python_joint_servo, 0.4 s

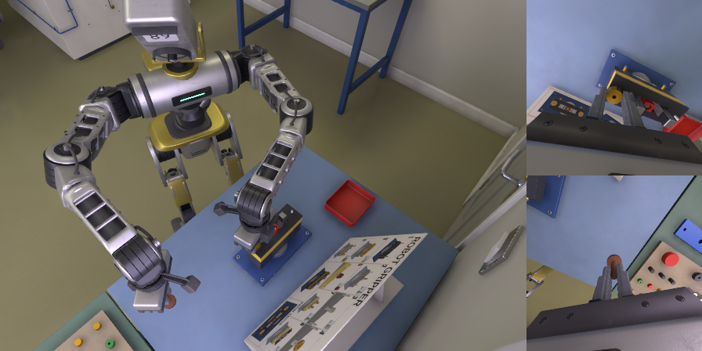R joints 112 24 -114 48 -66 93 -43, 588 -245 193, 0 0 -100, 90 -44 0, 11. L joints 97 1 -90 52 -84 94 -96, 541 -4 138, 0 0 -100, -54 84 0, 27. Torso joints 371. Base. Camera 887 -154 965, -52 26 -81, 44 90 0
right.servo_j([1.951, 0.421, -1.993, 0.842, -1.148, 1.615, -0.754])
right.gripper.move(0.011)
left.servo_j([1.699, 0.016, -1.576, 0.905, -1.467, 1.646, -1.678])
left.gripper.move(0.027)
torso.move(0.371)
base.move(0.000, 0.000, 0.000)

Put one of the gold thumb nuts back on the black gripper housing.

right.servo_j([1.952, 0.420, -1.993, 0.841, -1.147, 1.616, -0.754])
right.gripper.move(0.006)
left.servo_j([1.687, 0.015, -1.556, 0.904, -1.489, 1.656, -2.649])
left.gripper.move(0.014)
